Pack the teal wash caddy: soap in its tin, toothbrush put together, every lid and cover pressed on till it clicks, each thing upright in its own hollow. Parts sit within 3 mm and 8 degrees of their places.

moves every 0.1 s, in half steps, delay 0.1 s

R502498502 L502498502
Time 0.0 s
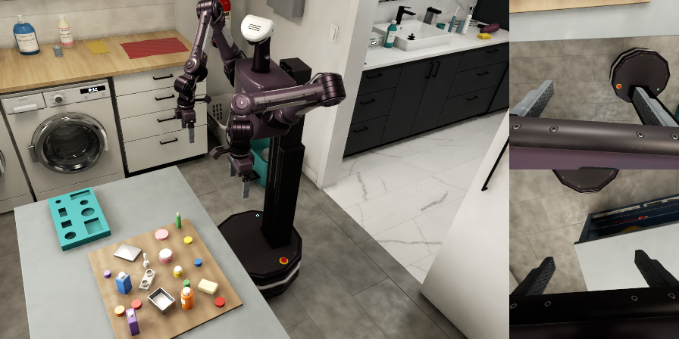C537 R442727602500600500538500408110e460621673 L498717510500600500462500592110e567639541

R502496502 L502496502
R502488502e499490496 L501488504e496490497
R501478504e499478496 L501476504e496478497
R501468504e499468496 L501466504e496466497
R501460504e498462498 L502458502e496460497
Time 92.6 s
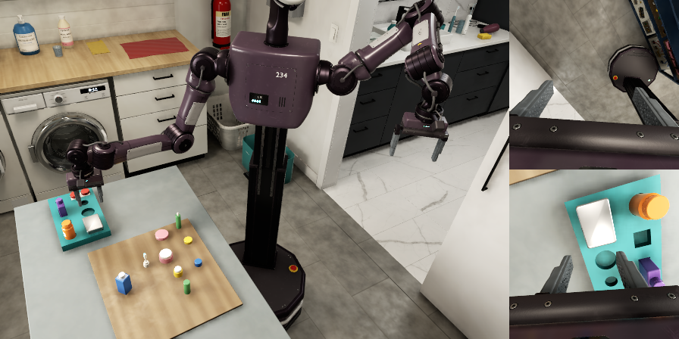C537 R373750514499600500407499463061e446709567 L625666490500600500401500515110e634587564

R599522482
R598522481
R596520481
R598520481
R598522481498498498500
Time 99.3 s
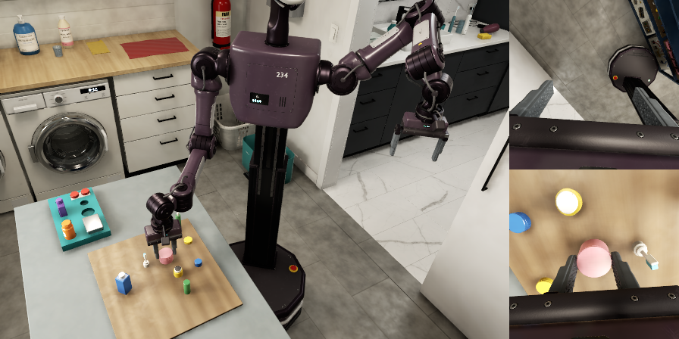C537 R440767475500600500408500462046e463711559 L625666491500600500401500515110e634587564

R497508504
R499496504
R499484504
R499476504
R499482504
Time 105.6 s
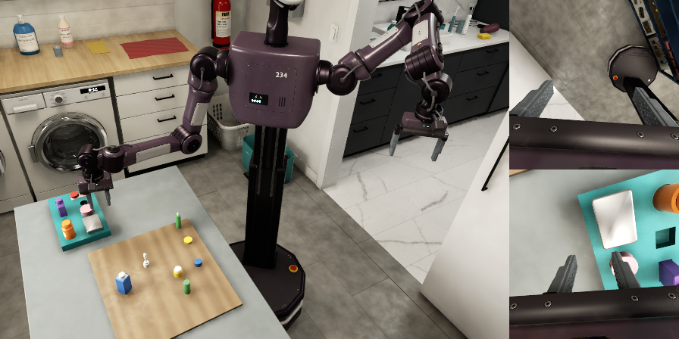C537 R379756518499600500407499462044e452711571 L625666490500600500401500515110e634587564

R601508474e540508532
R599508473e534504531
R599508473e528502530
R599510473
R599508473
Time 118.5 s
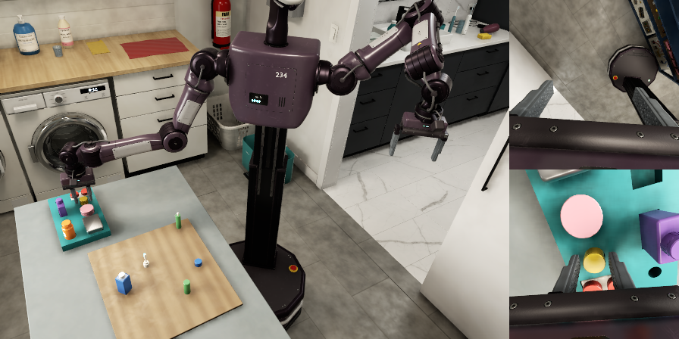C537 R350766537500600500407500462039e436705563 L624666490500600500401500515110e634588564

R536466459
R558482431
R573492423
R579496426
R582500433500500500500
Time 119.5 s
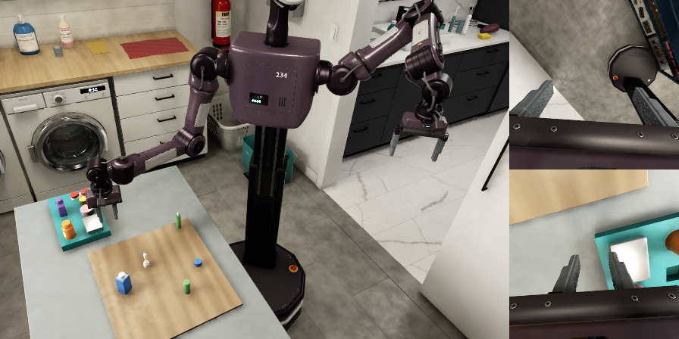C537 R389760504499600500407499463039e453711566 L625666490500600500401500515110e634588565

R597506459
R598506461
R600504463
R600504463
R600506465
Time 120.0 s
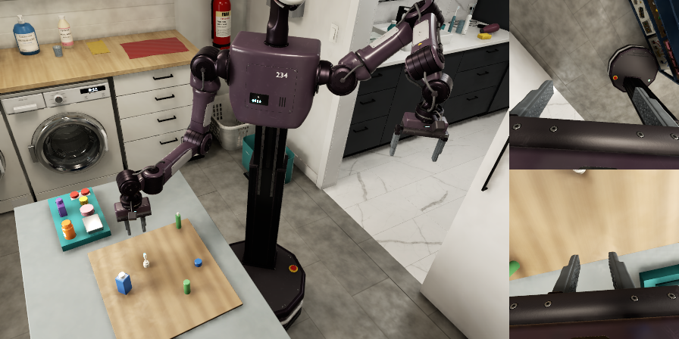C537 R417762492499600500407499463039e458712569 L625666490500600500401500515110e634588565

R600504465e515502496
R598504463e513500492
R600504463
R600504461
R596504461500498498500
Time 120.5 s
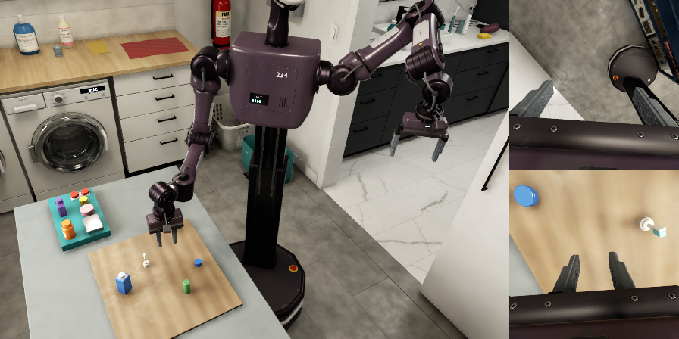C537 R446763482499600500407499462039e461712566 L625666490500600500401500515110e634588565

R586504463
R575504466
R556510473
R537514483
R517508492
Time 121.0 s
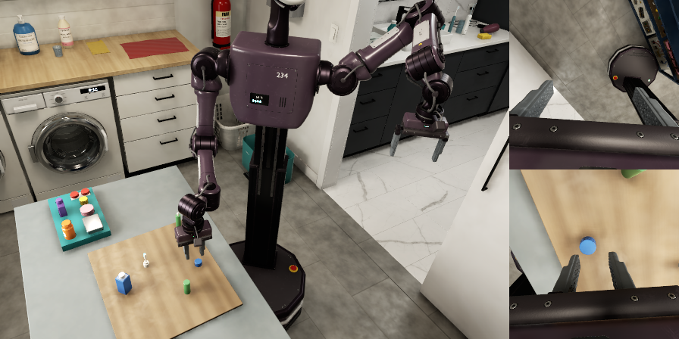C537 R466766472500600500408500462039e466711558 L625666490500600500401500515110e634588565

hold
hold
hold
hold
R498500502
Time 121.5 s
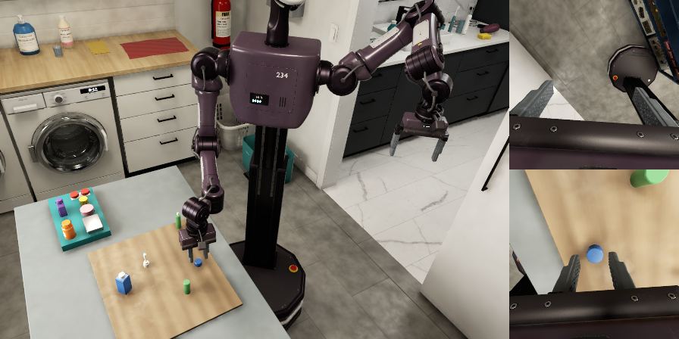C537 R468766471500600500408500462039e467711558 L625666490500600500401500515110e634588565

hold
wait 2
R495514503
R495530503
R499528504
R500516502
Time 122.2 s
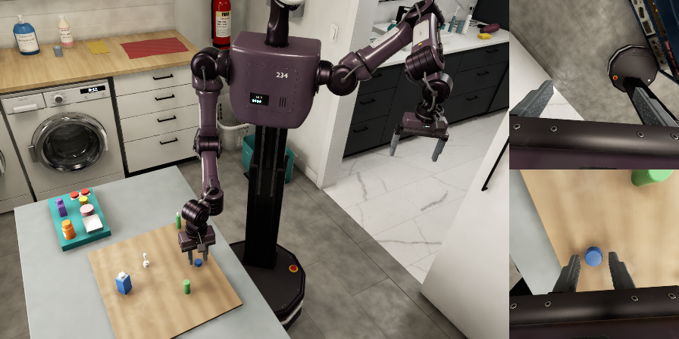C537 R467771472500600500408500462039e470711558 L625666490500600500401500515110e634588565

R498508502
hold
hold
R497498504500500500461
hold
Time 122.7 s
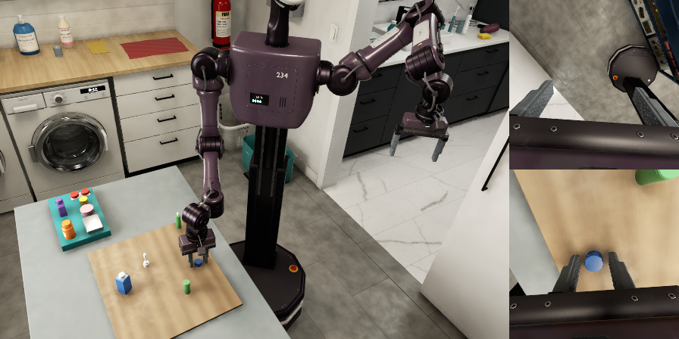C537 R467772472500600500408500462039e470711558 L625666490500600500401500515110e634588565

hold
hold
hold
hold
R496498499
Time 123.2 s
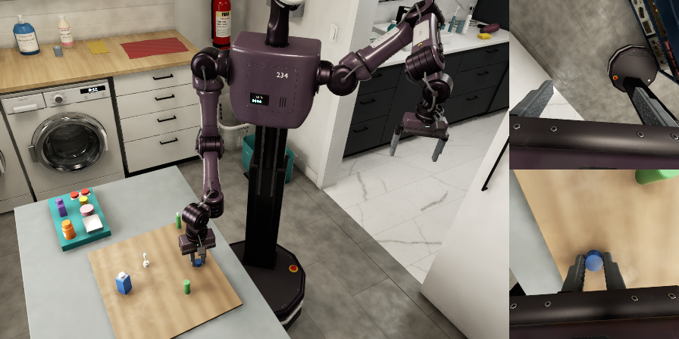C537 R467772472500600500408500462024e470711558 L625666490500600500401500515110e634588565

R481490493498502500500
R462480483498504500500
R437470471500506500500
R420462463500508500500
R413460460500508500500
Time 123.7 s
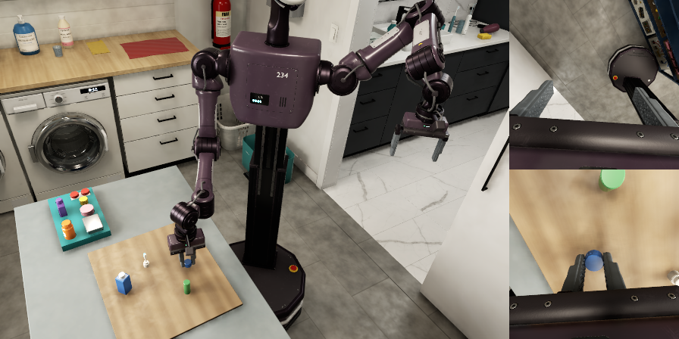C537 R454766465500600500406500466024e466709551 L625666490500600500401500515110e634588565

R413460460500508500500
R412458462500508500500
R414458462500508502500
R412458462500508502500
R414460462498508500500
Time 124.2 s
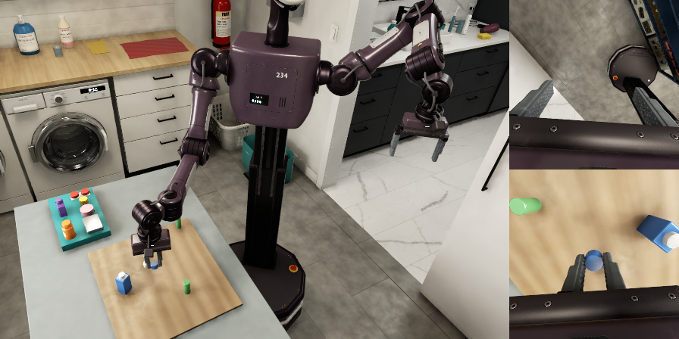C537 R433756454500600500404500473024e458703540 L625666490500600500401500515110e634588565

R422462465498506500500
R432468468500506500500
R445482476500506500500
R462494485
R481498493498502502500
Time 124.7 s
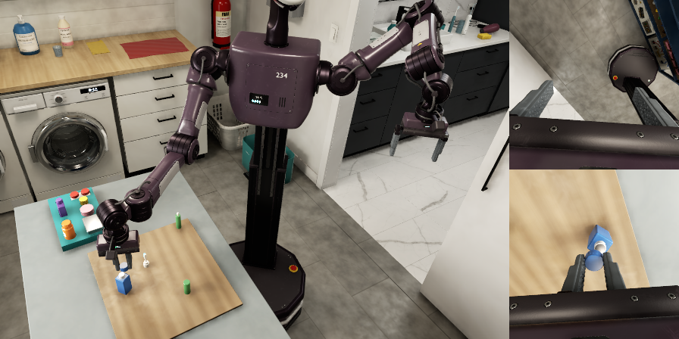C537 R414749445500600501402501478024e450691525 L625666490500600500401500515110e634588565

hold
hold
R499498504
R498500502
R498510498
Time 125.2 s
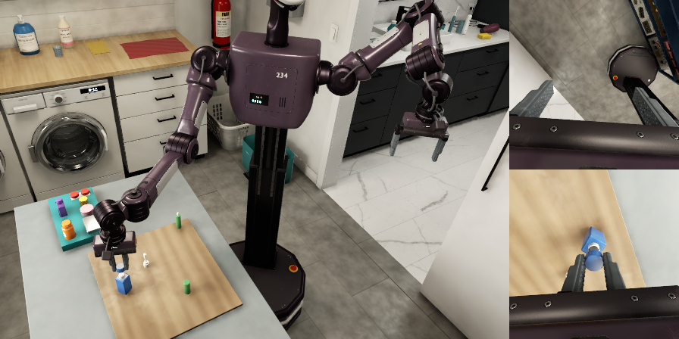C537 R413749444500600500402500479024e450691525 L625666490500600500401500515110e634588565

R501518496
R502520498
R502516502
R500516502
R499516504
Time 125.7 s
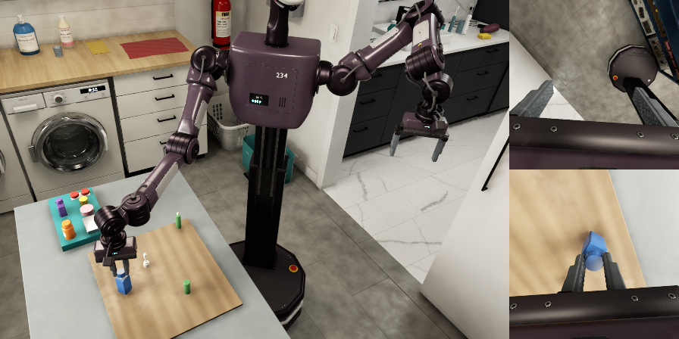C537 R413753443500600500402500479024e451689523 L625666490500600500401500515110e634588565

R499522504
R498520502
R498518502
hold
R499508506
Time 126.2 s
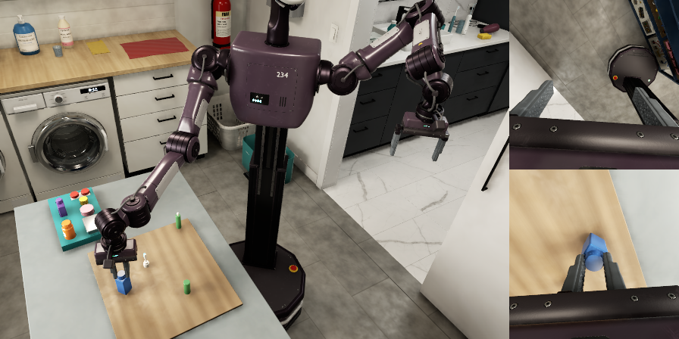C537 R413756443500600499402499479024e451688522 L625666491500600500401500515110e634588565

R499496504e497506506
R499484504e495504505
R499474504e496500501
R501478506e496498497
Re497494495
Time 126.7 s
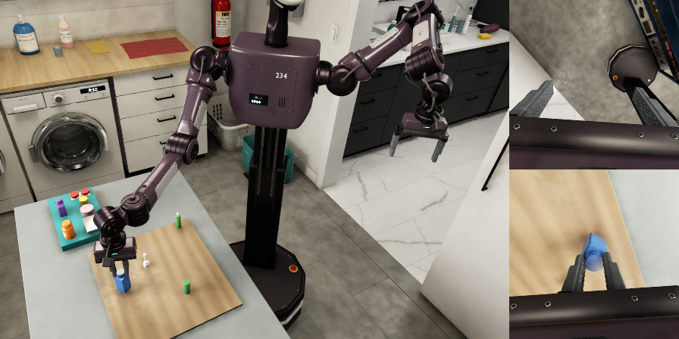C537 R413753443500600500402500479024e451690524 L625666490500600500401500515110e634588565

hold
hold
hold
hold
hold
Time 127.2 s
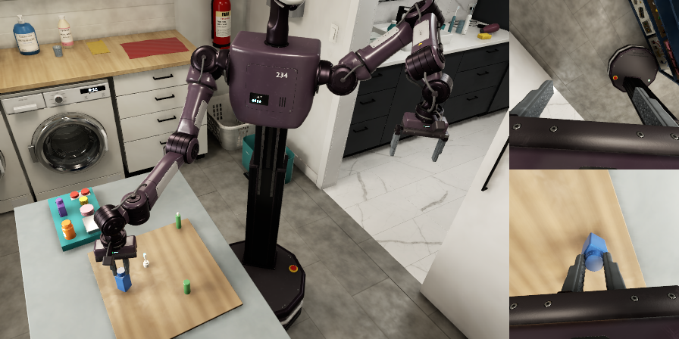C537 R413752443500600500402500479024e451690524 L625666490500600500401500515110e634587565

hold
R483492518500494500500
R465484534500488500500
R447476549500480498500
R435472562500474498500
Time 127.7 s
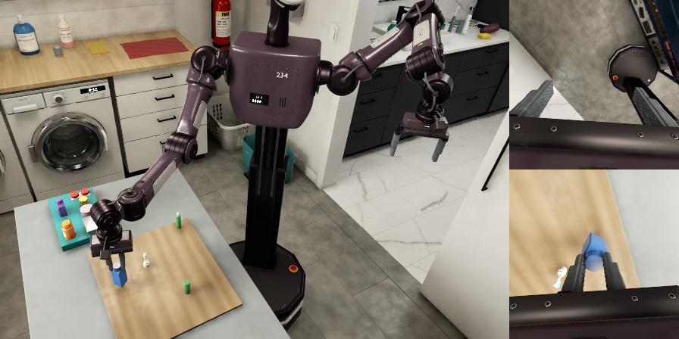C537 R407749449500600500405500470024e447693529 L625666490500600500401500515110e634587565

R428470567500474500500
R430470567500474500500
R430470567502472500500
R432470567502472500500
R432468567500474500500
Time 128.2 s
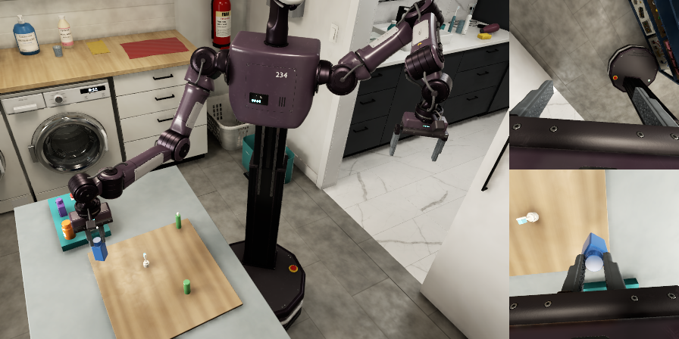C537 R387741468500600500416500446024e439697539 L625666490500600500401500515110e634587565

R430468565500474500500
R430470565500472500500
R430470567500472500500
R430472567500474500500
R430472567500474500500
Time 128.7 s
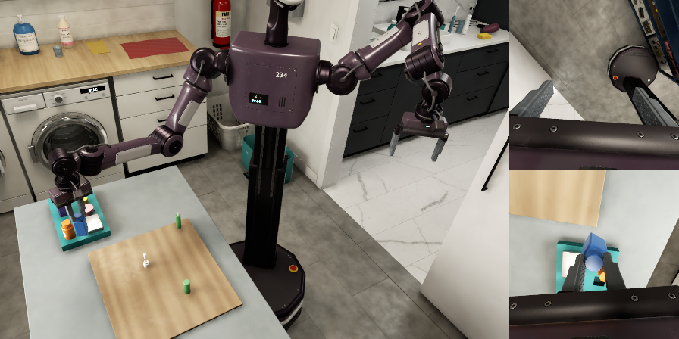C537 R367733486500600500433500426024e432697546 L625666490500600500401500515110e634587565

R430482569500472500500
R430496569500472500500
R435516564502474500500
R442536557502476502500
R454552544500482502500
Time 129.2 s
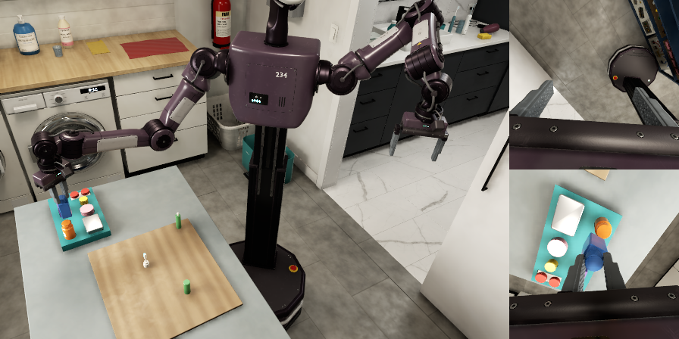C537 R348735503500600500455501411024e425694550 L624666490500600500401500515110e634587565

R469558532500488502500
R481550520500492502500
R490538513500496500500
R497518508500498500500
R501504504
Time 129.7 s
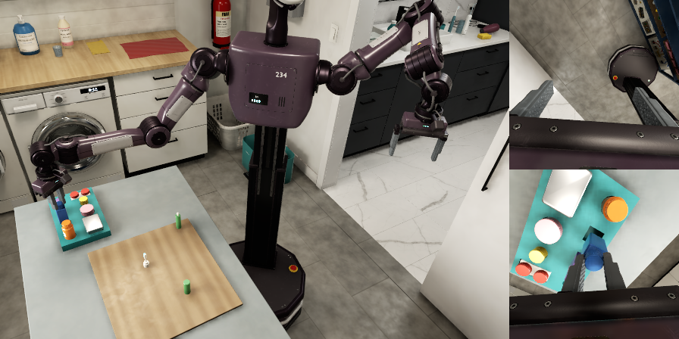C537 R343748508500600500461500408024e422693551 L624666490500600500401500515110e634587565

hold
hold
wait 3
R504496501
hold
hold
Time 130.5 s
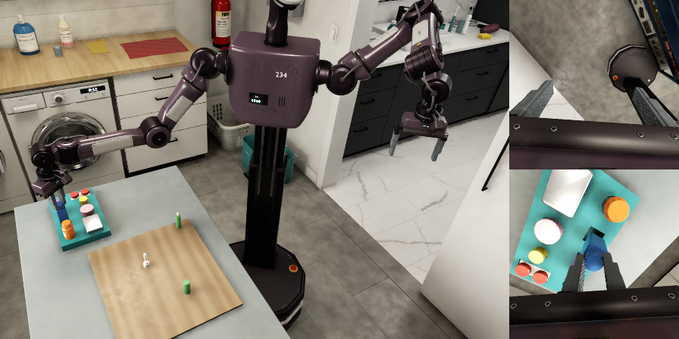C537 R343748508500600500461500408024e423693551 L624666490500600500401500515110e634587565

hold
R506508501498502500500
R510518499
R508518499498500500500
R504516501
R502518502
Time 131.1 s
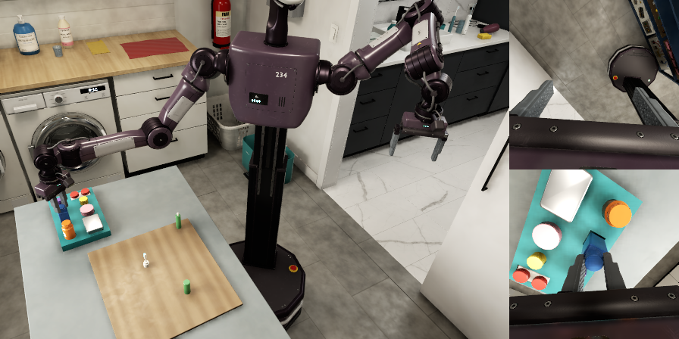C537 R344751507500600499461499408024e424694551 L624666490500600500401500515110e634587565

R502520502
R502516502
R502508502
R502502502
hold
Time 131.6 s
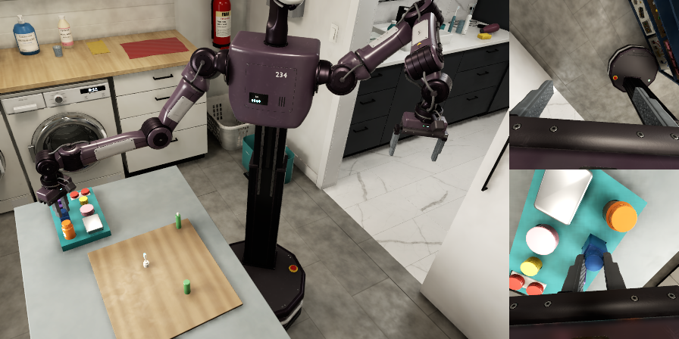C537 R344756508500600499461499408024e424694551 L624666490500600500401500515110e634587565

hold
R502500502500500500510
hold
hold
hold
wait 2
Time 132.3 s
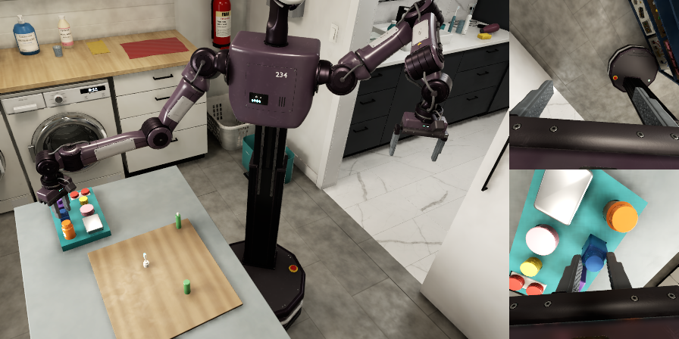C537 R344756508500600499461499408034e424694551 L624666490500600500401500515110e634587565

R506486499
R515468496502500500500
R539464483
R571476467
R595492457
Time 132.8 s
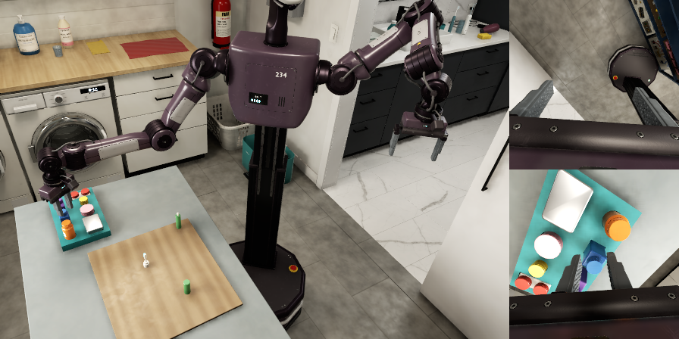C537 R353750503500600500461500408034e430698551 L624665490500600500401500515110e634587565

R599498453
R599502453
R597506453500500500500
R597506453
R597506455
